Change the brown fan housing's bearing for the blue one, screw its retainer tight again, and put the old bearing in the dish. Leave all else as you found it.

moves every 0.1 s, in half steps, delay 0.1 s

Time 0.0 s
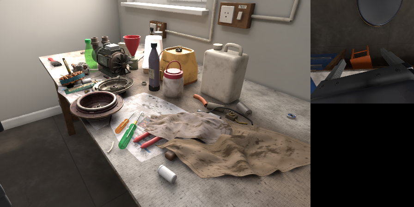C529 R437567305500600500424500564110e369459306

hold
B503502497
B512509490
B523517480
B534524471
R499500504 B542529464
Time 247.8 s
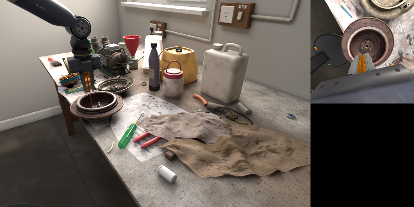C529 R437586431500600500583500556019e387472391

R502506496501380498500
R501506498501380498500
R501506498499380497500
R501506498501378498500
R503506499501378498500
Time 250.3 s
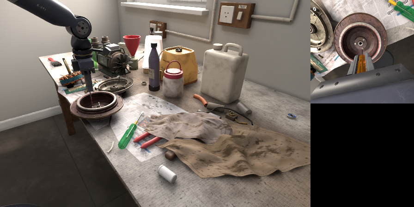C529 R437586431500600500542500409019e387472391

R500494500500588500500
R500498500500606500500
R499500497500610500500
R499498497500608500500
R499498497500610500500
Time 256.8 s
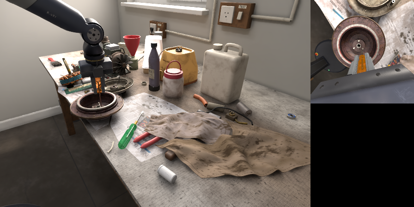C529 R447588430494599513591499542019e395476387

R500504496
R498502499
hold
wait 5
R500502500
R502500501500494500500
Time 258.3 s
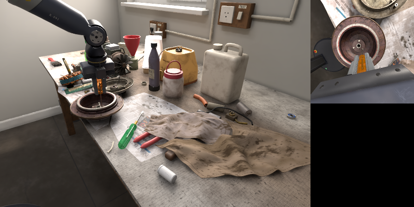C529 R448589430491599514586501552019e397477388

R504500502501484498500
R502498501501482498500
R502498501502482496500
R500498500502482496500
R500498500501482498500
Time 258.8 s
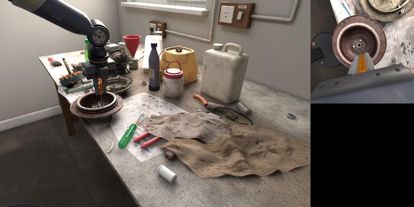C529 R448589430489599512576500565019e398478388

R500498500501484498500
R499498497501490498500
hold
hold
hold
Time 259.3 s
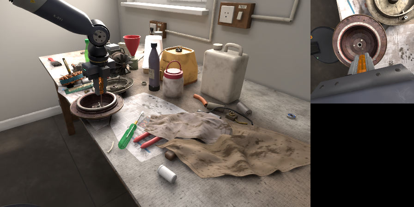C529 R448589430489599512570499572019e398479388

hold
R496504503493498492500
R492508507486498487500
R490514507485500484500
R491520505487500485500
R495524502493494492500
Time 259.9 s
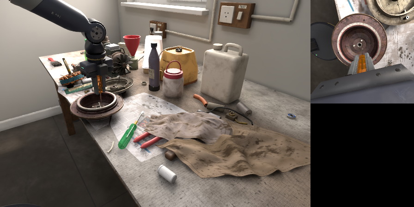C529 R447589431496600504570500572019e395478391

R498526499497486496500
R499528497498478499500
R500528496498474499500
R500528496500468500500
R500528496500462500500
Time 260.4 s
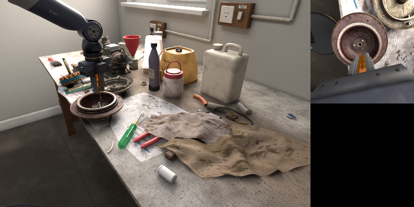C529 R446589432500600501557500582019e393477392

R500526496498456499500
R500524496498448499500
R502520496499436497500
R502512496499424497500
R502506496501406498500
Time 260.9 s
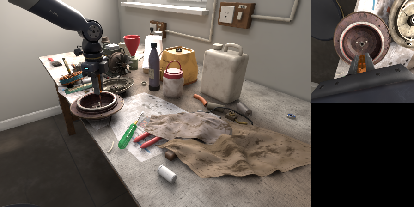C529 R446589432500600500511500599019e393477392

R504502497501392498500
R504502497499384497500
R503500499499382497500
R503500499501382498500
R503502499501382498500
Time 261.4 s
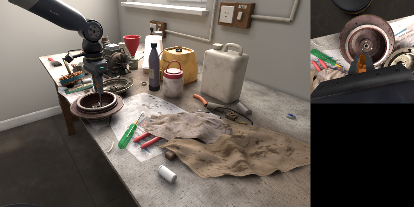C529 R446589431499600500420500560019e393477392

R503500499501384498500
R502500501501382498500
R502500501503382499500
R501500503503384499500
R502500501501384498500
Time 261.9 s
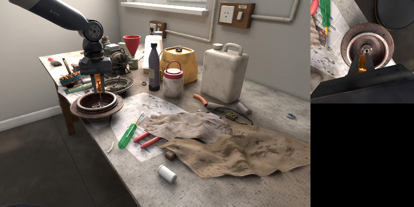C529 R447589431500600500411500455019e394477392

R502500501501384498500
R499500502503382499500
R499500502503382499500
R499500502501384498500
R497500501500392500500
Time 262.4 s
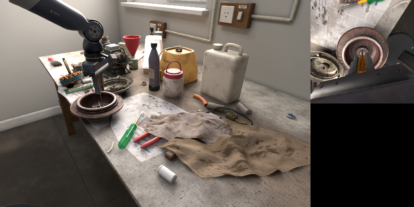C529 R447589432500600500500500400019e393477393

R498500499502432501500
R498500499
R498500499502496501500
hold
hold
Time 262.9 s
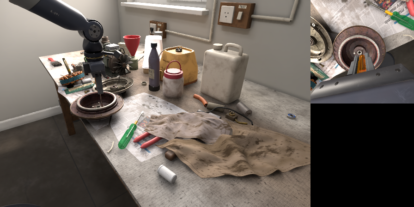C529 R447589432500600500540500408019e393477393

R498494499
R498490499502510501500
R500490500502550501500
R501496498500594500500
R499498497500614500500
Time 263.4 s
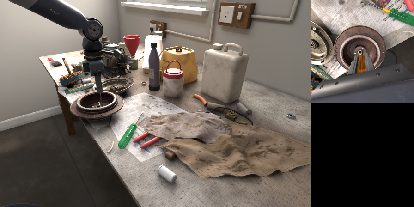C529 R447588432500600500525500403019e393477392

R499498497500616500500
R500498496500616500500
R500498496500618500500
R497498496500618500500
R497498496500618500500
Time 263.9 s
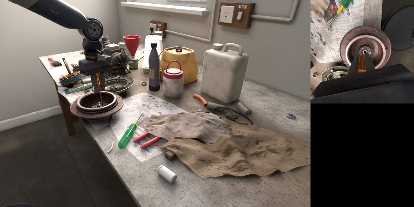C529 R447588432500600500425500434019e393477392

R499500497500620500500
R498500499500620500500
R498498499502618501500
R496498498502618501500
R497498496500618500500
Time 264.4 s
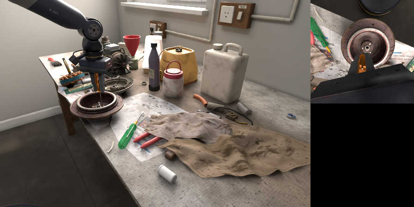C529 R446588431500600500413500549019e393476392

R498498499500618500500
R498498499500618500500
R498498499502618501500
R498498499502620501500
R498498499500618500500
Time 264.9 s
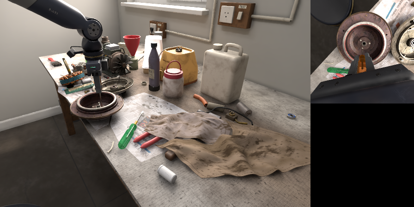C529 R446588432500600500495500600019e393476392

R498498499500618500500
R498498499500616500500
R500498500500618500500
R500500500500620500500
R500500500500618500500
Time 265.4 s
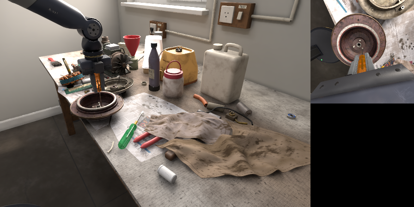C529 R446588432500600500588500548019e393476392

R500498500500618500500
R500498500500618500500
R499498497500610500500
R499504497500570500500
R499508497501516498500
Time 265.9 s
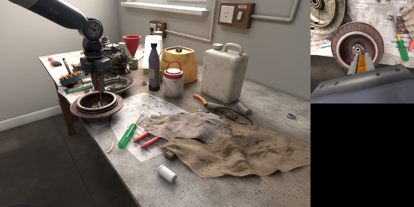C529 R446588432500600500579500439019e393477392

R498506499501454498500
R498504499500406500500
R500504500500384500500
R499504497500380500500
R499504497503380499500
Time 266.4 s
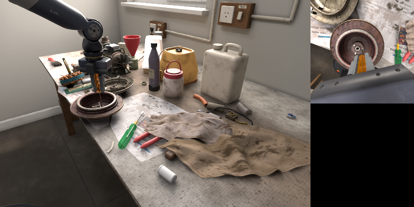C529 R446588432500600500600500499019e393477393

R499504497503380499500
R499504497500380500500
R500504500500378500500
R501504498500378500500
R499504497501378498500
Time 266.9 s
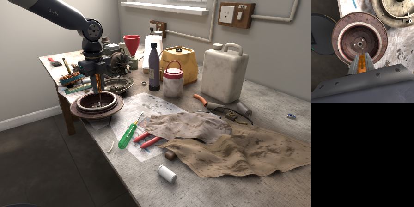C529 R446588432500600500555500584019e393477392

R499504497503380499500
R501504498500380500500
R500504500500380500500
R500504500500380500500
R501504498500378500500
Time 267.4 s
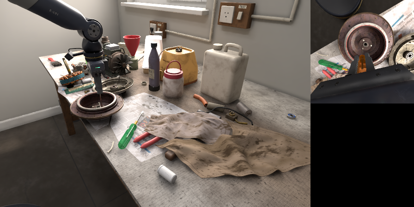C529 R446588431500600500439500579019e393477392

R501504498502380501500
R501504498502380501500
R500504500500380500500
R500504500501378498500
R498504499501380498500
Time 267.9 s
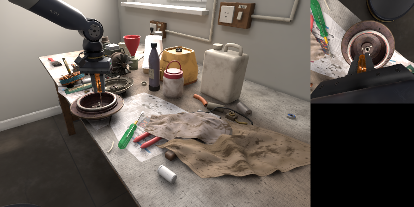C529 R447588431500600500402500479019e393477392

R498504499500380500500
R500504500500380500500
R498504499500380500500
R497504501500378500500
R497504501500378500500
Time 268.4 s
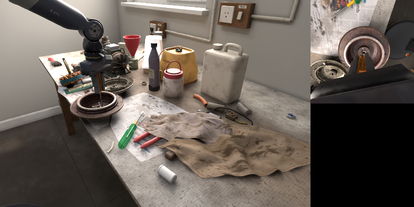C529 R447588432500600500476500403019e393477392

R498504499500388500500
R498504499503430499500
hold
R498504499500494500500
hold
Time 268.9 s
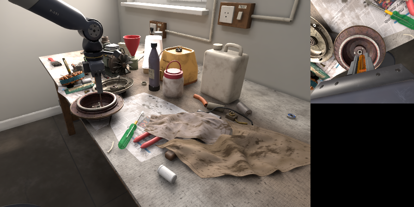C529 R447588432500600500539500408019e393477392

hold
R499498497
R499494497502506501500
R501494498500548500500
R501496498500594500500
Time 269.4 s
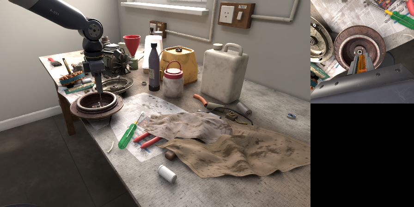C529 R447588432500600500533500406019e393477392

R499498497500614500500
R500498496500618500500
R499498497500618500500
R499498497500618500500
R499498497500618500500
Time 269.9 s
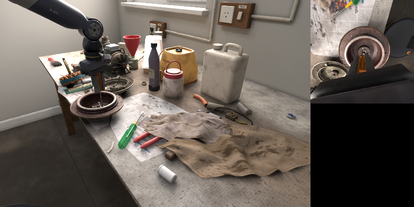C529 R447588432500600500441500419019e393477392

R499498497500618500500
R497498496500618500500
R496498498500618500500
R498498499502618501500
R498498499502618501500
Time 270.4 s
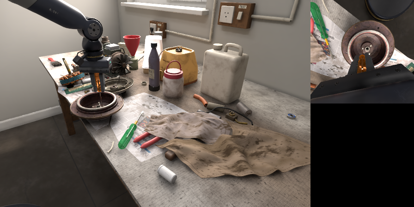C529 R446588431500600500404500528019e393476392

R497498496500618500500
R496498498500618500500
R498500499500618500500
R498500499500618500500
R498498499502618501500
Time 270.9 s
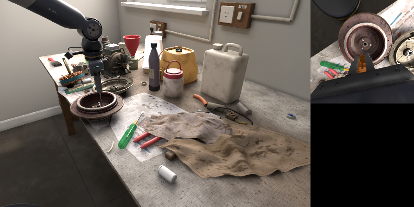C529 R446588431500600500473500596019e393476392

R498498499502616501500
R498498499500616500500
R500498500500618500500
R500498500500618500500
R500498500500618500500
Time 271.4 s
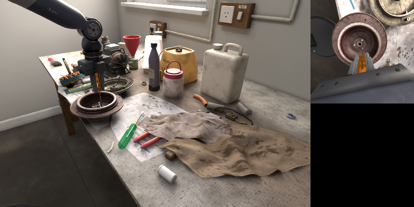C529 R446588432500600500582500557019e393476392

R500498500500618500500
R498498499500618500500
R499498497500618500500
R501498498500608500500
R501504498500568500500
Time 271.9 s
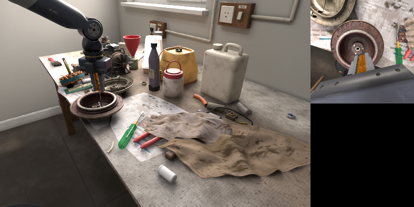C529 R446588432500600500592500461019e393477392

R498508499500518500500
R498506499501454498500
R496504498501404498500
R499504497500384500500
R499504497500380500500
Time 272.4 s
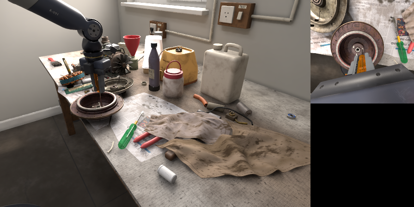C529 R446588432500600500594500466019e393477392

R499504497500380500500
R499504497500382500500
R499504497500380500500
R499504497501378498500
R499504497501380498500
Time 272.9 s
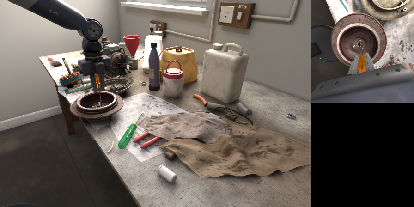C529 R446588432500600500571500570019e393477392

R501506498500380500500
R501504498500380500500
R501504498500378500500
R501504498501380498500
R501504498501380498500
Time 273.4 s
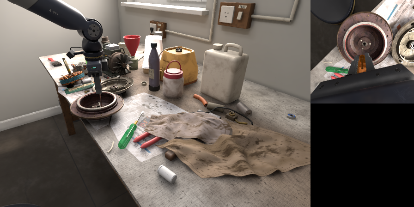C529 R446588431500600500468500595019e393477392

R501504498500380500500
R500504500500378500500
R500504500500378500500
R500504500500378500500
R500504500502380501500
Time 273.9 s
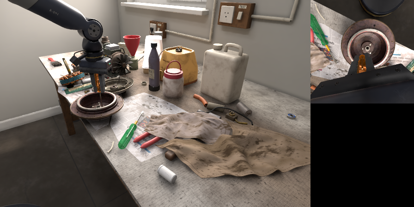C529 R447588431500600500401500512019e393477392

R500504500502380501500
R500504500501380498500
R497504501501380498500
R497504501500380500500
R498504499500378500500
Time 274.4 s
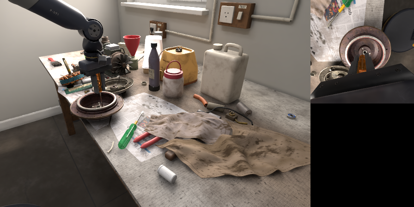C529 R447588432500600500455500411019e393477392

R498504499502378501500
R498504499500388500500
R498504499500430500500
hold
R498504499500494500500
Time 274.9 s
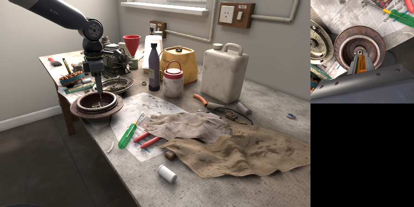C529 R447588432500600500538500407019e393477392

hold
hold
R499498497
R499494497502506501500
R499494497502548501500
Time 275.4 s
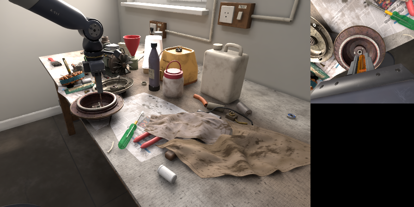C529 R447588432500600500540500408019e393477392

R499496497500594500500
R499498497500614500500
R499498497500618500500
R499498497500618500500
R499498497500618500500
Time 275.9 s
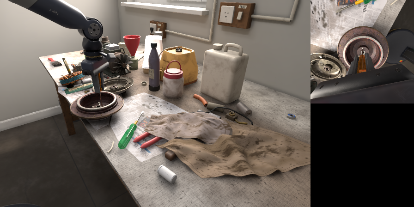C529 R447588432500600500451500413019e393476392

R499498497500618500500
R499498497500618500500
R499498497500620500500
R499498497500618500500
R497498496502618501500
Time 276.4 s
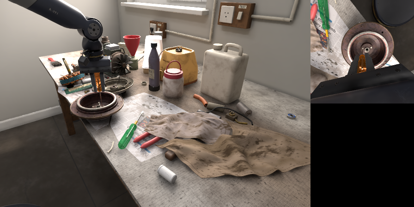C529 R447587431500600500400500506019e393476392

R496498498502618501500
R498498499500620500500
R498500499499618502500
R498500499502616501500
R498498499500616500500
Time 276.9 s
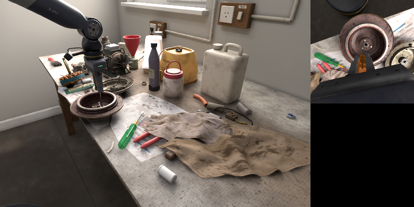C529 R446588431500600500463500593019e393476392

R498498499500618500500
R498498499500618500500
R498498499500620500500
R497498501500618500500
R500498500500618500500
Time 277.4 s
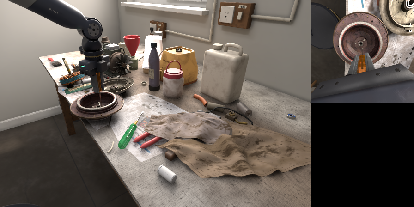C529 R446587432500600500558500581019e393476392

R500498500500618500500
R500498500500618500500
R498498499501618498500
R499498497501618498500
R501500498500610500500
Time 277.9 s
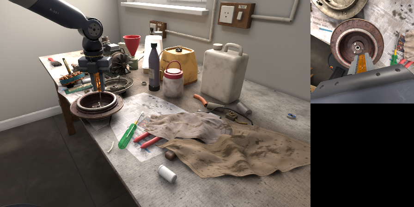C529 R446588432500600500599500483019e393476392

R501504498500568500500
R501508498500516500500
R498506499500454500500
R498506499500406500500
R497506496501384498500
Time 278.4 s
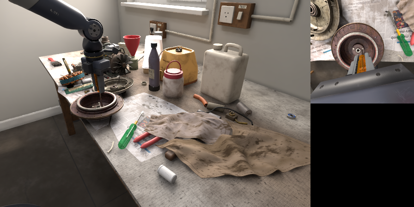C529 R446588432500600500585500448019e393477393

R499506497502380501500
R499506497500380500500
R499506497500380500500
R499506497501380498500
R499506497501378498500
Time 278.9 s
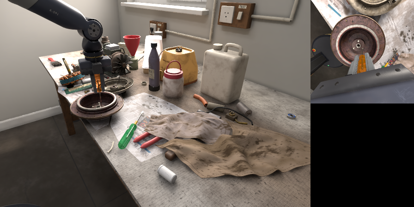C529 R446588432500600500585500552019e393477392

R499506497501378498500
R501506498500380500500
R501506498500378500500
R501506498500380500500
R501506498501378498500
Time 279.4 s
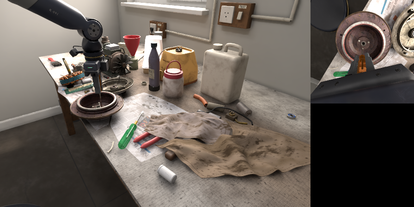C529 R446588431500600500490500600019e393477392

R501506498501378498500
R501506498500380500500
R501506498500378500500
R501504498500378500500
R500504500500380500500
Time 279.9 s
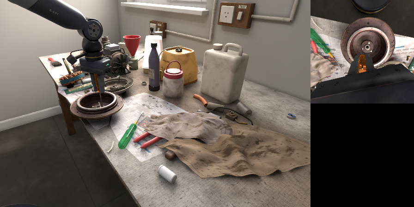C529 R446588431500600500403500523019e393477392

R500504500500380500500
R500504500500380500500
R500504500502380501500
R500504500502378501500
R497504501501380498500
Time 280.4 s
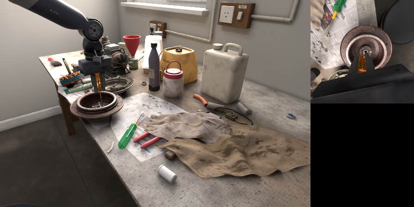C529 R447588431500600500437500423019e393477392

R497504501501380498500
R498504499500378500500
R498506499500388500500
R498506499500430500500
R498506499500474500500
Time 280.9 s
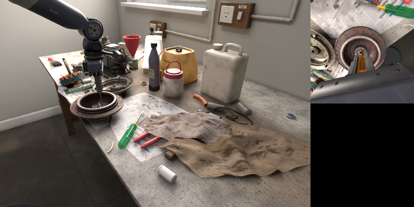C529 R447588432500600500535500406019e393477392

hold
hold
hold
R499500497
R499494497502506501500
